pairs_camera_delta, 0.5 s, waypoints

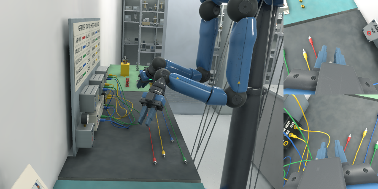R -5 -54 1510, -43 49 76, 83 -12 55, 23. L 10 110 1026, -37 84 -40, -88 -18 44, 23. Base. Camera 529, 5 -96 -29

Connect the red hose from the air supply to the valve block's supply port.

R: position x=+33 y=+47 z=+98 rotation rx=-0.9 ry=+21.1 rz=+6.2 | L: position x=+42 y=+82 z=-70 rotation rx=+1.0 ry=-23.6 rz=-7.3 | base forward=+0 left=+0 turn_left=+0.0
